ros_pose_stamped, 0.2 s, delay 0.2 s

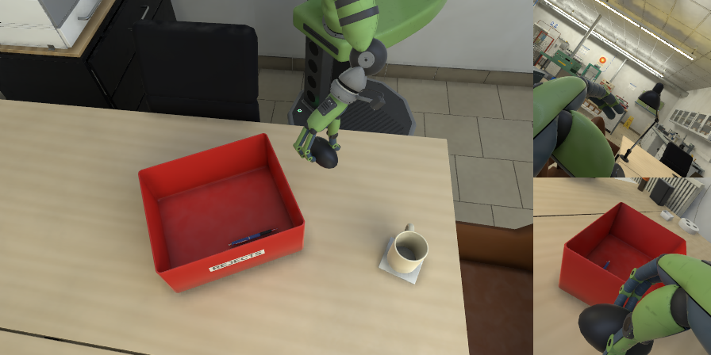R 433 -599 200, 10 -2 -99, -22 -98 -1, 57, tips 15 5 146, 23 77 144, 6 78 144. L 515 84 371, 5 -98 -18, -92 3 -40, 118, tips 15 27 141, 23 -110 144, 6 -110 144. Camera 837 -1009 978, -46 27 -84, 58 81 -6
right_pose: {position: {x: 0.4333, y: -0.5989, z: 0.2002}, orientation: {x: 0.992, y: -0.110, z: 0.053, w: 0.003}}
right_gripper: {position: 0.0572}
right_thumb: {thumb_x: 0.0151, thumb_y: 0.0053, thumb_z: 0.1464}
right_index: {index_x: 0.0233, index_y: 0.0765, index_z: 0.1437}
right_middle: {middle_x: 0.0062, middle_y: 0.0785, middle_z: 0.1438}
left_pose: {position: {x: 0.5149, y: 0.0839, z: 0.3712}, orientation: {x: 0.433, y: -0.633, z: 0.548, w: 0.335}}
left_gripper: {position: 0.1181}
left_thumb: {thumb_x: 0.0151, thumb_y: 0.0275, thumb_z: 0.1409}
left_index: {index_x: 0.0232, index_y: -0.1102, index_z: 0.1438}
left_middle: {middle_x: 0.0061, middle_y: -0.1103, middle_z: 0.1437}

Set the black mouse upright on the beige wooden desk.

right_pose: {position: {x: 0.4692, y: -0.4824, z: 0.1781}, orientation: {x: 0.994, y: -0.091, z: 0.054, w: -0.001}}
right_gripper: {position: 0.0427}
right_thumb: {thumb_x: 0.0177, thumb_y: 0.0401, thumb_z: 0.1475}
right_index: {index_x: 0.0212, index_y: 0.0516, index_z: 0.1367}
right_middle: {middle_x: 0.0063, middle_y: 0.0636, middle_z: 0.1396}
left_pose: {position: {x: 0.5149, y: 0.0842, z: 0.3711}, orientation: {x: 0.433, y: -0.632, z: 0.548, w: 0.335}}
